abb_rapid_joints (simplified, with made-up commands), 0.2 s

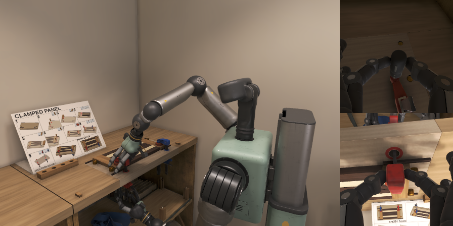R joints 137 -2 -116 93 -66 20 103, 571 36 913, 42 -7 -90, 18 98 1, 21, tips 0 -22 144, 23 78 145, 0 17 147, -23 77 145. L joints 12 -7 -47 63 59 36 -73, 625 15 698, 86 5 50, -6 100 0, 19, tips 0 22 146, 23 -77 145, 0 -15 145, -23 -80 145. Torso joints 502. Base. Camera -67 885 1413, 42 -87 -24, -90 -44 1
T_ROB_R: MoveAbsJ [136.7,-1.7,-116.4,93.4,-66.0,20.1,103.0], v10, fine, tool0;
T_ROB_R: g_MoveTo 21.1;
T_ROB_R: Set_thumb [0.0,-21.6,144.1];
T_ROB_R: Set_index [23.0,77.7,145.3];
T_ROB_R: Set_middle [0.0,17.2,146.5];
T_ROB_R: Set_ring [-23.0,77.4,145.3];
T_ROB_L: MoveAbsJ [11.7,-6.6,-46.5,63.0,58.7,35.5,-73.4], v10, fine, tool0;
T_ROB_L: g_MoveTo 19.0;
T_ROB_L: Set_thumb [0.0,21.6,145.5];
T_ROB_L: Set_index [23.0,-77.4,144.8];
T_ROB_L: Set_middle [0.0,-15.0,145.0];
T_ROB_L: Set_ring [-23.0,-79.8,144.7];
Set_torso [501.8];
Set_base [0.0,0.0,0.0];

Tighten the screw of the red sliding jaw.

T_ROB_R: MoveAbsJ [136.6,-1.8,-116.5,93.4,-66.0,20.1,102.9], v20, fine, tool0;
T_ROB_R: g_MoveTo 21.5;
T_ROB_R: Set_thumb [0.0,-22.6,144.1];
T_ROB_R: Set_index [23.0,77.6,145.4];
T_ROB_R: Set_middle [0.0,17.1,146.0];
T_ROB_R: Set_ring [-23.0,78.0,145.5];
T_ROB_L: MoveAbsJ [11.6,-6.8,-46.5,62.8,58.9,35.7,-73.6], v10, fine, tool0;
T_ROB_L: g_MoveTo 18.9;
T_ROB_L: Set_thumb [0.0,21.1,145.1];
T_ROB_L: Set_index [23.0,-77.5,144.7];
T_ROB_L: Set_middle [0.0,-15.2,144.5];
T_ROB_L: Set_ring [-23.0,-79.6,145.1];
